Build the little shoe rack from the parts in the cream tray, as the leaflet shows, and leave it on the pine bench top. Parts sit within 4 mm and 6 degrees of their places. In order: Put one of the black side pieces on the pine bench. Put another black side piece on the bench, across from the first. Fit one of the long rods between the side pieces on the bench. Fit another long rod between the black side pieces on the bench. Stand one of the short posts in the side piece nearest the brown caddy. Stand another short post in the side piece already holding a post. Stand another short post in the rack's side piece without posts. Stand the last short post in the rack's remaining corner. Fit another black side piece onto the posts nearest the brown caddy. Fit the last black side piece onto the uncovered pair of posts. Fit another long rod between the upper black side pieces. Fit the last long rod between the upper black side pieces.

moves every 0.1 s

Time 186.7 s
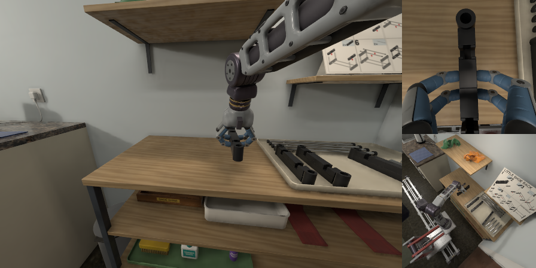C518 R530548361505593537599500489021t518481629i518518629m482518629r482481629e548481248 E507518

R443501505
R443501505
R443501506
R443501506
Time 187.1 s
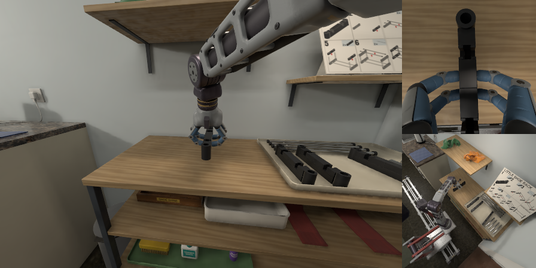C518 R504548364504593537599500489021t518481629i518518629m482518629r482481629e541482256 E507518

R444501506
R443501506501500500500
R443502505
R444505505
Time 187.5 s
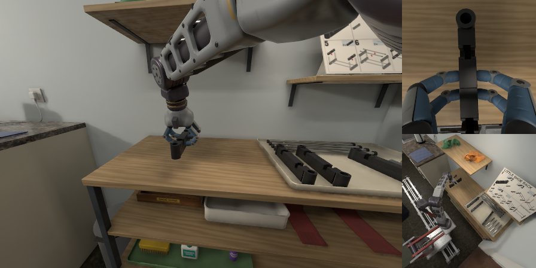C518 R481548366505593538599499489021t518481629i518518629m482518629r482481629e531486265 E507518

R446509505
R451517505
R458522504
R467526503
